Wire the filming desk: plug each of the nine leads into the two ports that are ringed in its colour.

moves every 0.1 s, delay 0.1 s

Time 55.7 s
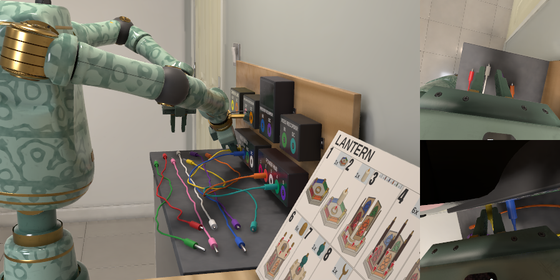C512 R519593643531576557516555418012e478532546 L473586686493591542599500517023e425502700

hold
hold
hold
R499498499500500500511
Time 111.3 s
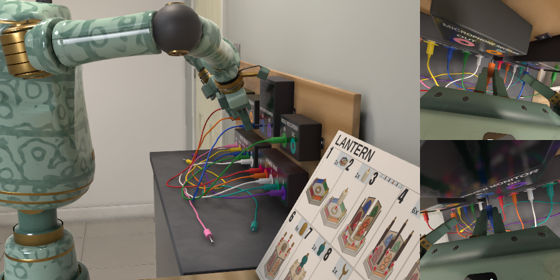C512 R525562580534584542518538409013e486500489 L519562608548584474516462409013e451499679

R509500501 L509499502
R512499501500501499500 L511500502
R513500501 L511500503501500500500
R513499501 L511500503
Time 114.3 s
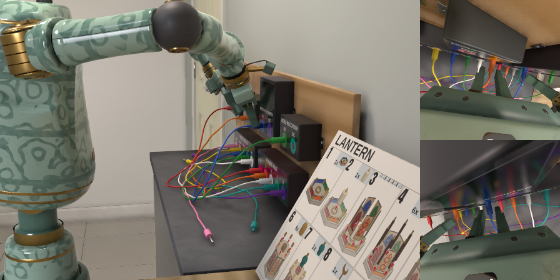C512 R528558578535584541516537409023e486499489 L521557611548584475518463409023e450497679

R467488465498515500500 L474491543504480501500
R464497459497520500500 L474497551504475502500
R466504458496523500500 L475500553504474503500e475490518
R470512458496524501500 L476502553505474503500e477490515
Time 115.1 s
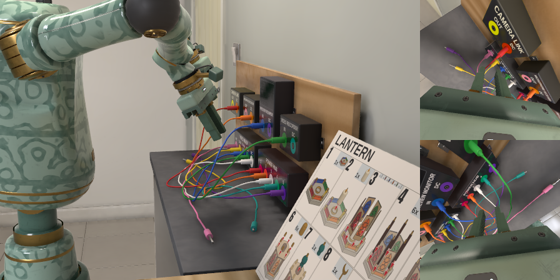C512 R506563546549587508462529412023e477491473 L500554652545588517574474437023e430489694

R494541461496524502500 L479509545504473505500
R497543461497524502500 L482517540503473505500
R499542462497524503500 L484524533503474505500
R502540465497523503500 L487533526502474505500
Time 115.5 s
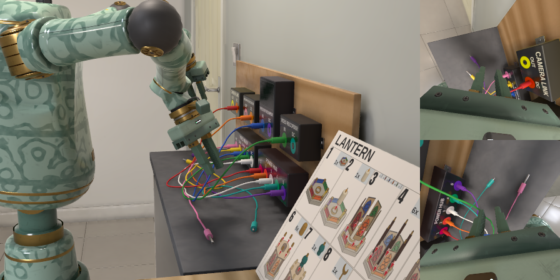C512 R504581529545588487434523429023e478499471 L492560669529589535593482469023e425490697

R507536469497523503500 L491540519501473505500
R516530476497523503500 L494547512501474505500
R529523484497523503500 L496553507501474505500
R536516492498521503500 L497552504500476505500
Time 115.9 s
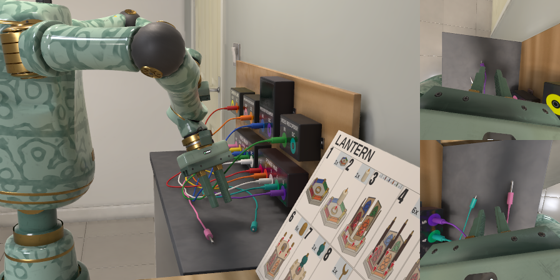C512 R509595517533589470412517455023e479508472 L489578676507590543599489506023e432497695

R537508499499517502500 L498546503499480504500
R530503502500512501500 L499534502499485502500
R521500502500508500500 L498523501500490500500
R512499502500504500500 L499513500500495500500
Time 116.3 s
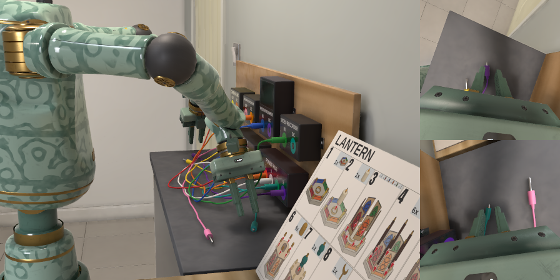C512 R523599517522590462404514476023e484513480 L488595678490590542594495533023e441509690

R506499501 L500507500
hold
hold
R500499500
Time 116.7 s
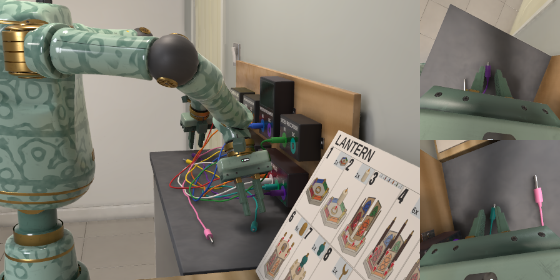C512 R526599517521590461403514478023e485514483 L488598678489590541593495536023e442511689

hold
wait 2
R499499500500501500500
L500500500
hold
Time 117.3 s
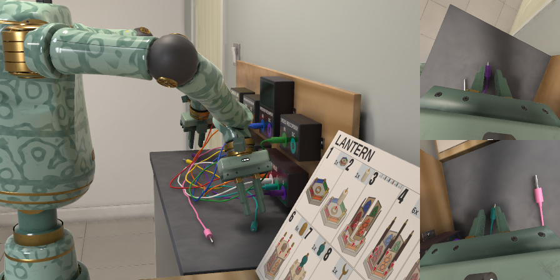C512 R526599517521590461403514478023e485513483 L488598678489590541593495536023e442511689

R500500500
hold
hold
R499501502500501500508 L500503500500499500504
R498504504500503500500 L500506499
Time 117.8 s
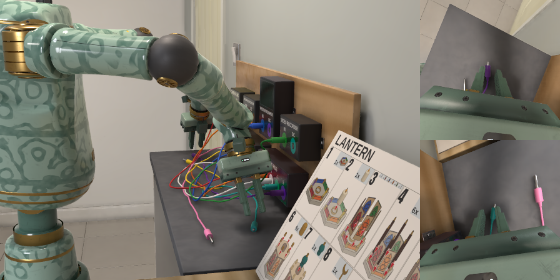C512 R526599517521590461403514479023e485514483 L488598678489590541593495536023e442511689

R498508504500504500500 L499510499
R499510503500503500500 L499511500
R500511502 L500511500
R499511501 L500510500
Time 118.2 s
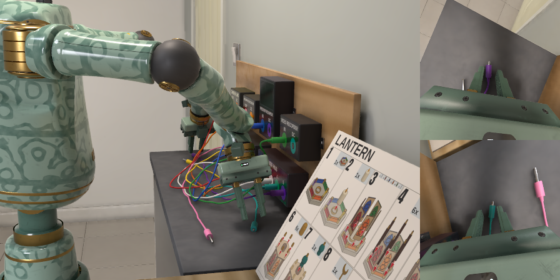C512 R525602519520590460402514483031e485516485 L488603677489590541593495537027e443514688

R499509500 L500509500
R499506500 L499507500
R500504500 L499505500
R500503500 L500503500
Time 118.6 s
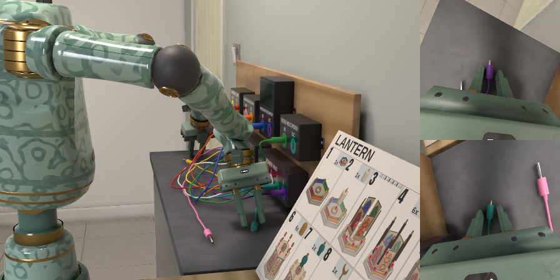C512 R525606519520590460402514483031e486518486 L488606677489590541593495537027e444516687

R500502500
hold
hold
L499501500
L499502500
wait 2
R500501500500501500469 L500502500500500500473
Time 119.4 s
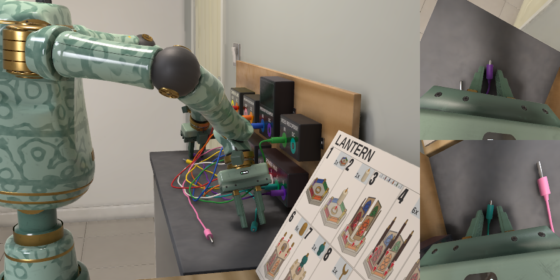C512 R525606519520590460402514483031e486519486 L488607677489590541593495537026e444517687

hold
hold
hold
R500498500 L500498501
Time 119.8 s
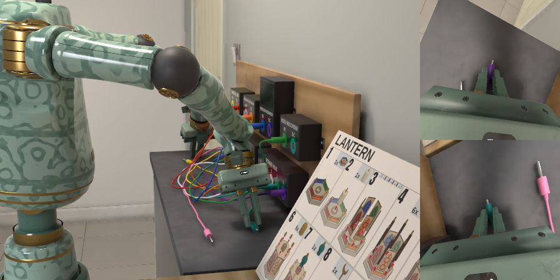C512 R525607519519590460402514484013e486519487 L488607677489590541593495537013e444517687

R500493500 L500491501500501499500
R496488499500497500500 L496479499500503499500
R487487498500493501500 L490467495500507500500
R479489496500489501500 L485457493500511500500
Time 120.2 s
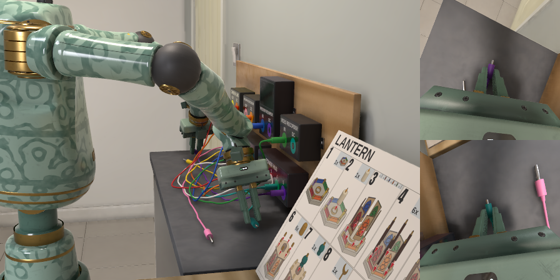C512 R524604519520590461403514481013e485517485 L488601677491591542594494533013e442514688

R475492495500485502500 L481449492500514499500
R474494495500483502500 L479444491500516499500
R475492496499483502500 L478443489501517499500
R481488497499483501500 L480445484501518499500
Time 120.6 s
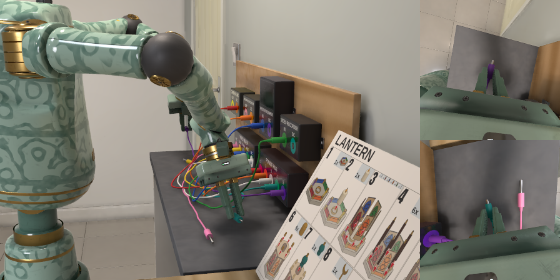C512 R514600517527590466409512460013e483513478 L480580673503591542599491512013e433501695

R486485498499483502500 L484447478500520498500
R491482498499483502500 L492453467500522498500
R494480499499483501500 L501464455500523499500
R497478499499483501500 L510476445500523499500
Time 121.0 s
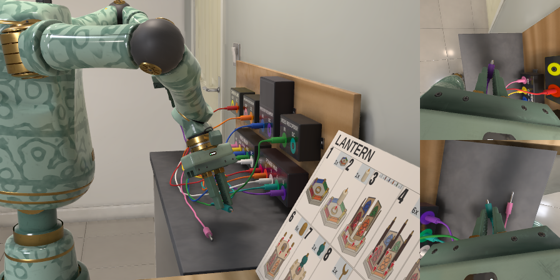C512 R509593516533590472422509438013e479507471 L475559662518590540598488482013e424489697

R499476499499483502500 L518488440499522498500
R501474500499483501500 L522496439498520498500
R503473500499483501500 L523499439498519498500
R504472500498483501500 L523500439498519498500
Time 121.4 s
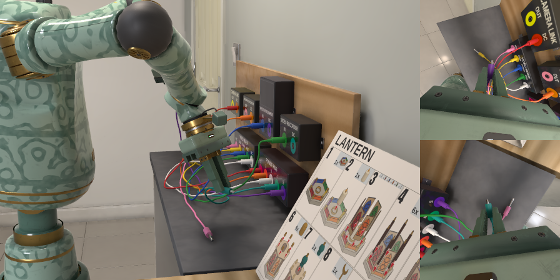C512 R508583516538590480440507420013e475500465 L482555638531589532588486454013e438483686

R505471501499483501500 L523500438498519498500
R505471501499483501500 L523500438498519499500
R506473501499483500500 L524500438498519499500
R507474501498483500500 L524500437498520498500
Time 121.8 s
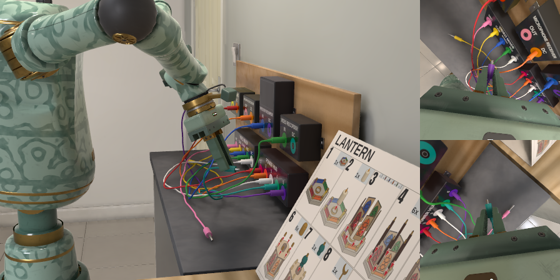C512 R511571516540591488462505408013e469493460 L492555613540589521572483433013e452483670

R508475501498483500500e488497489 L523500437497520498500
R510478501498483500500e489501488 L523500438497519498500
R512481501499483500500 L524500438497519499500
R516486502499483500500 L526501438498520499500
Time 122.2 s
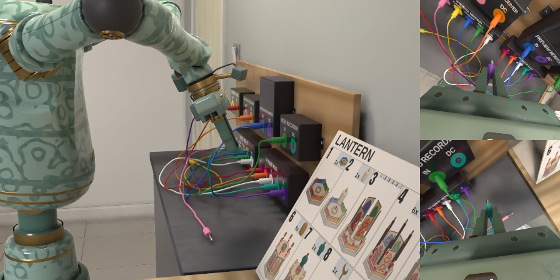C512 R514562517542591496486502401013e464491455 L502555587546589507551480416013e461485654

R521494503498483500500 L527503439497520499500
R523501504498484500500 L529507449497518499500
R522505504499486500500 L530512465497516499500
R518506503500490499500 L526514481498512499500
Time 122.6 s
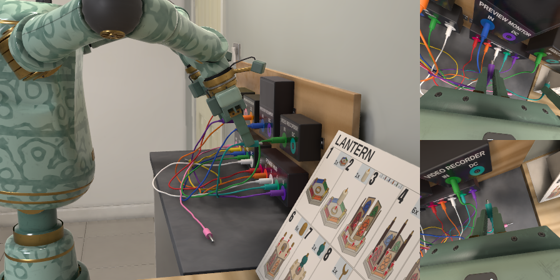C512 R523560518542591504510500400013e464491455 L513557565546589493527478406013e466491638

R512506503500494499500 L518513492499507499500
R507504502 L511508498499504499500
R502502501500499500500 L505504500
R501500500
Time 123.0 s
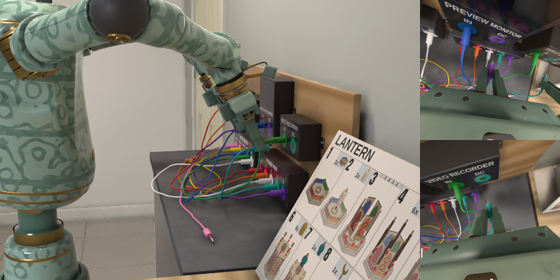C512 R528562519542591508518500402013e466493457 L520561562546588487518476404013e468497634

L500500500
hold
hold
R502498501 L503499500
R506496501500499501500 L506499501500501501500
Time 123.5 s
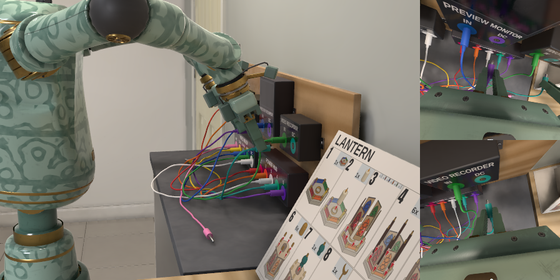C512 R528562519542591508518500402013e466493457 L521562562546588487518476404013e468498635

R510497502 L509499502
R512498502 L511499502
R512499502 L512499502
R511499502 L512499502
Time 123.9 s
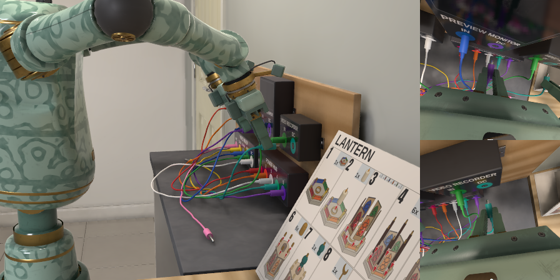C512 R532561520541591508519501402013e468492459 L524562563545588486517477404013e468499634

R511500502 L511500502
R511499502 L511500502
R511499502500500499500 L511499503500500499500
R511499502500500498500 L511498504500500498500
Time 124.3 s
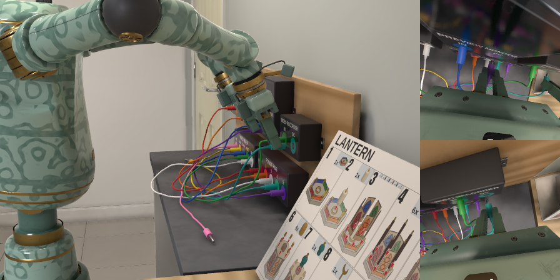C512 R537562521540591508519501402013e470492462 L529562564545588486517477404013e468500632

R511499502 L511499504
R511499502 L512499504
R513498502500500498500 L514498505500499498500
R514498502500500497500 L514498506500499497500
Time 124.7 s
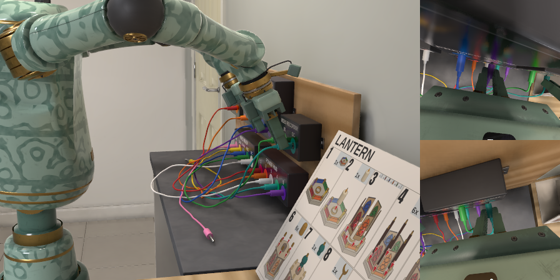C512 R540562521541591508519501402013e472493464 L532562564545588486516476404013e468501631

R512498501 L513498506
L511498505
R511498501500500496500
hold
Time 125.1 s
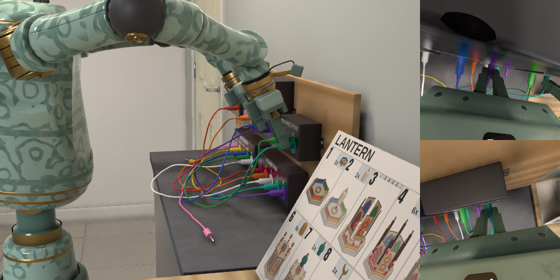C512 R541562521540591508519501402013e473493465 L533562565545588485516476404013e468502631

hold
R505499500500500498500 L505499502501499498500
R499499500500500499500 L500499500500499499500
R498500500 L499500500
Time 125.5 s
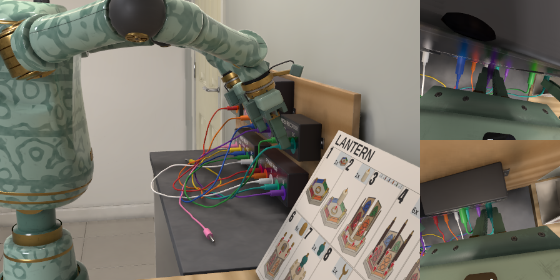C512 R541562521540591508519500402013e473493465 L533562565545588486516476404013e468502631

hold
hold
R499499501500500501510 L500499501501500500510
hold
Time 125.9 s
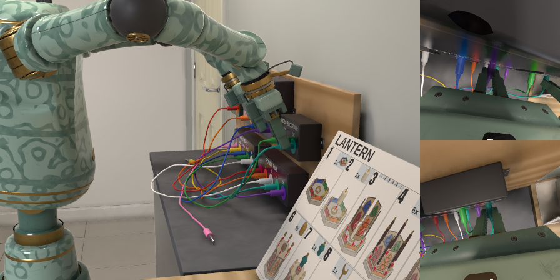C512 R541562521541591508518500402013e473493464 L533562565545588486517476404013e469501632

L499500500
hold
L498498500
R497494499 L495492501
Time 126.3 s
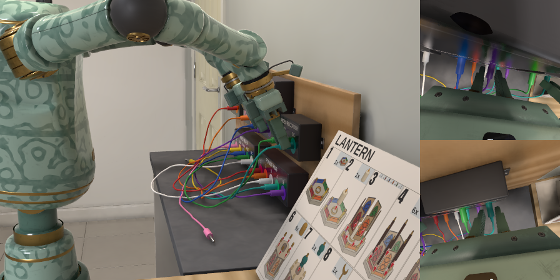C512 R541562522540591508518500402023e472493465 L533562565545588486517477404023e468501631

R493488499 L491486503500499500500
R486482497500502499500 L481481509500495500500
R479480495500505500500 L470481517501491501500
R470484493500511500500 L459486528502484501500e493479525
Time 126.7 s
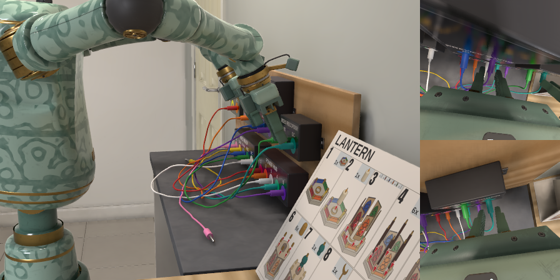C512 R538558521541591507517500402023e470491463 L529557566546588488519477405023e468496635

R463492491500517500500 L452493536503478501500e491479526
R461499490500521500500e487493490 L449499541503474502500e491479523
R462502489500521500500 L449501544503473502500
R462503489500521501500 L452502547503473502500
